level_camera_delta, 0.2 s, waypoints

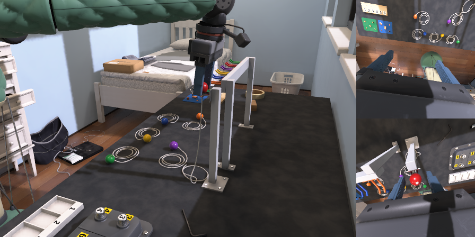R 59 208 711, -11 99 5, -40 0 -91, 56. L -44 -6 1199, 0 100 0, -48 0 -88, 110. Camera 488, 0 38 92, 100 1 0

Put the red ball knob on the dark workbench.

R500500499500501500460 L500500499500500500500
